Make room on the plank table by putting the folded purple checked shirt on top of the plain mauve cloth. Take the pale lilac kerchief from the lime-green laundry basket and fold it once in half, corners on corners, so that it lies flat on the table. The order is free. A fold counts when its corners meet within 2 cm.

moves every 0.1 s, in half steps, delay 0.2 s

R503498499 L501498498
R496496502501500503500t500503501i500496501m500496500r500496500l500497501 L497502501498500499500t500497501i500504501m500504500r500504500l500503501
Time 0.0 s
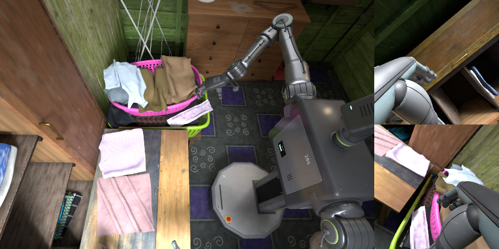C560 R555747440500600500400500498114t518487647i525624648m505625649r485625645l467623622e640661495 L496730232426498567566512574114t518513647i525376648m505376649r485375645l467377622e632762204

R486496507501500506500t500507501i500493501m500493500r500493500l500495503 L489508505494500498500t500493501i500507501m500507500r500507500l500505503
R463494516501502513500t500510501i500491500m500490500r500490500l500493503 L475518515488498497500t500490501i500509500m500510500r500510500l500507503
R439492526502504518500t500510500i500491500m500490500r500490500l500494503 L458530527481498492500t500490500i500509500m500510500r500510500l500506503
R413492535504504527500t500510500i500491500m500490500r500490500l500495502 L440542542472498488500t500490500i500509500m500510500r500510500l500505502
R393492544505506532500t500510500i500490500m500490500r500490500l500495502 L429552555464500485500t500490500i500510500m500510500r500510500l500505502
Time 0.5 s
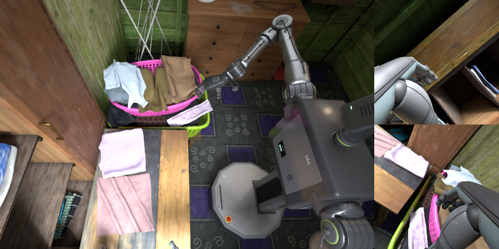C560 R551747441496600500400496498100t518497648i525614649m505615649r485616645l467616626e641666495 L493732233426502567566514574100t518503648i525386649m505385649r485384645l467384626e629764207

R380496545504506534500t500511500i500490500m500489500r500490500l501493503 L423558571461504483500t500490500i500510500m500511500r500510500l501507503
R375498541504508534500t500511500i500490500m500489500r500490500l501492503 L421560584456508482500t500490500i500510500m500511500r500511500l501508503
R377502532505508532500t500510500i500490500m500489500r500490500l500490502 L424558598456512482500t500490500i500510500m500511500r500511500l500510502
R381504523504508529500t500509500i500489500m500490500r500489500l500490500 L429554609455516484500t500491500i500511500m500510500r500511500l500510500
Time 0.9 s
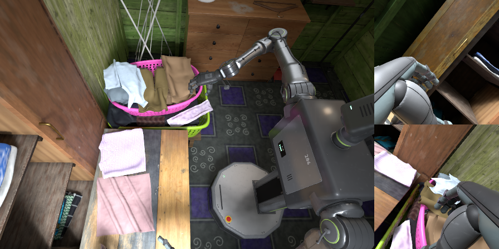C560 R533746448480598502402480501074t518510648i525601649m505602649r485602645l467609629e641690493 L481741242427521565568522570074t518491648i525399649m505399649r485398645l467391629e616767220

R384508511504506527500t500509500i500494500m500495500r500494500l500490499 L438546617457522485500t500491500i500506500m500505500r500505500l500510499
R386512500501506523500t500507500i500495500m500495500r500495500l500491500 L446540623457526488500t500492500i500505500m500505500r500505500l500509500
R388516487501504520500t500502500i500496500m500496500r500496500l500496500 L454532628459530489500t500498500i500504500m500504500r500504500l500504500
R390518476500504517500i500498500m500499500l500497500 L460526634460532492500i500501500m500501500l500503500
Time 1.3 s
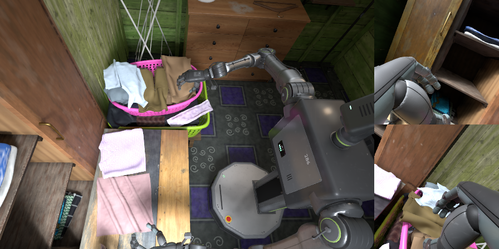C560 R512747452466594504406465504051t518522648i525590649m505591649r485591645l467594630e632716484 L470751260436543563576532556051t518479648i525410649m505409649r485409645l467405630e603767235

R393518461500500514500t500505499i500496499m500498500l500498500 L469520638460536495500t500495499i500504499m500502500l500502500
R394518450499500512500t500501500i500499500m500499500 L477514641462540496500t500498500i500501500m500501500
R396518437499498509500t500503500i500498500 L485508644462542499500t500497500i500502500
R398518426499496509500t500499500i500501500 L492502644464544503500t500501500i500499500
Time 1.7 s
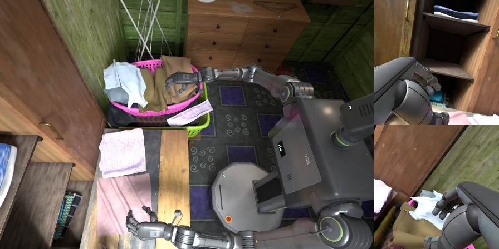C560 R493750448458591504410458506043t518525648i525586649m505587649r485587645l467590630e617735470 L463757282449560562586538533043t518475648i525414649m505413649r485413645l467410630e591765250

R401516414500494507500 L498496646465544505500
R404514403499492504500 L504492643467546506500
R409508392499490504500 L510486642469546510500
R412506385501490503500 L515482638471548511500
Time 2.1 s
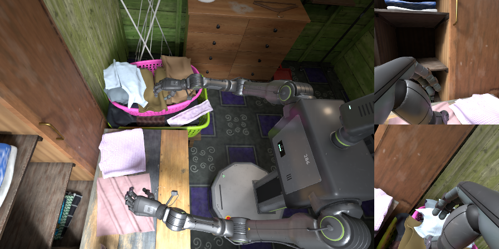C560 R476754436454589502411454504044t518525648i525586649m505587649r485587645l467590630e601747452 L462759306464573558590543503044t518475648i525414649m505413649r485413645l467410630e583760264

R420502386501488503500 L520482627475546512500
R432500394502488501500 L520480613478540511500
R447498414500490500500 L520484588483532510500
R463496434 L515486563487524508500
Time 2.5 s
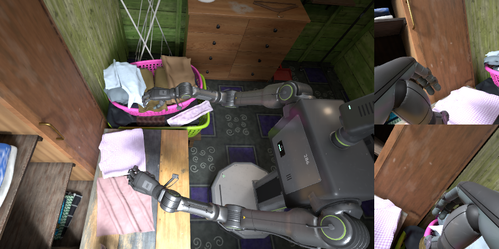C560 R462755418453588499412453499044t518525648i525586649m505587649r485587645l467590630e586752434 L464757329474580554584546472044t518475648i525413649m505413649r485413645l467410630e576754275

R478496458499496502500 L511490537494516506500
L507492519
hold
hold
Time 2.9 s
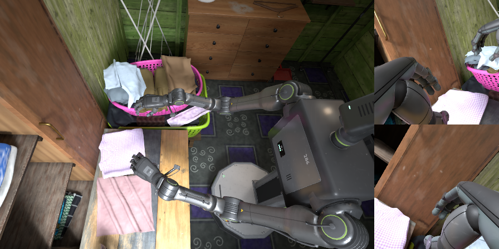C560 R455755408454589498412453495044t518525648i525586649m505587649r485587645l467590630e581753426 L466755339477583551578547458044t518475648i525413649m505413649r485413645l467410630e574752280

hold
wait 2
L502498497
R504496498 L503498495
R504494498 L503496495
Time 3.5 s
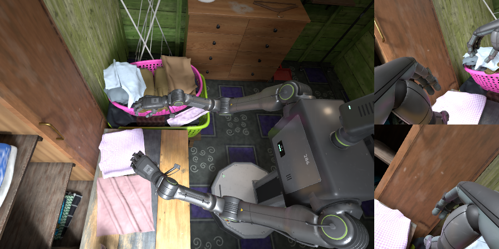C560 R455755407453588497412453495044t518525648i525586649m505587649r485587645l467590630e581753426 L466755340478583551577547458044t518475648i525413649m505413649r485413645l467410630e574752280

hold
hold
hold
hold
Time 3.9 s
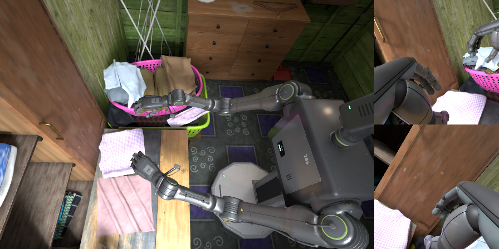C560 R455755407453588497412453495044t518525648i525586649m505587649r485587645l467590630e581753426 L466755340478583551577547458044t518475648i525413649m505413649r485413645l467410630e574752280

R501500498 L501502498
R501510498e495510497 L503510499e496510499
R502522497e495524497 L503524499e496524499
R502538497e497542498 L504540498e496540499
R501552498e498552496 L501552498e497548498
R501562498e501556496 L501562498e497554498
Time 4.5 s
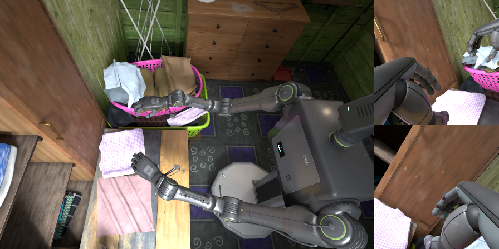C560 R455758407453588497412453495044t518525648i525586649m505587649r485587645l467590630e581756426 L466759340478583551577547458044t518475648i525413649m505413649r485413645l467410630e574755280

R503564499e501558496 L501564498e498554499
R504558498e499556497 L502560497e498554499
R504554498e497554498 L504554498500500500500e497552498
R501548498e494552498 L504548498e496550499
